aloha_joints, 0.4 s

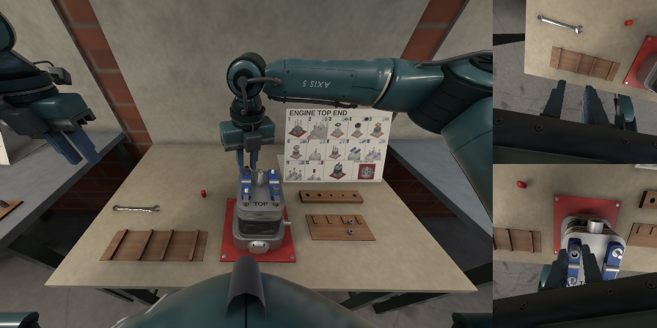R joints 106 15 -93 94 -75 90 -120, 425 -2 247, 0 1 -100, 30 -95 -1, 21. L joints 107 70 -80 111 107 -112 -135, 375 331 316, -1 0 -100, 0 -100 0, 29. Torso joints 351. Base. Head 0 41. Camera 114 0 527, 75 0 -66, 0 -100 0
[1.869, 1.223, -1.389, 1.944, 1.860, -1.961, -2.350, 0.26, 1.846, 0.270, -1.620, 1.638, -1.308, 1.571, -2.088, 0.19, 0.351, 0.000, 0.000, 0.000, -0.001, 0.719]

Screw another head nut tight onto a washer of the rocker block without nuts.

[1.869, 1.223, -1.389, 1.943, 1.860, -1.961, -2.350, 0.26, 1.874, 0.267, -1.655, 1.637, -1.283, 1.544, -1.769, 0.00, 0.351, 0.000, 0.000, 0.000, -0.002, 0.719]
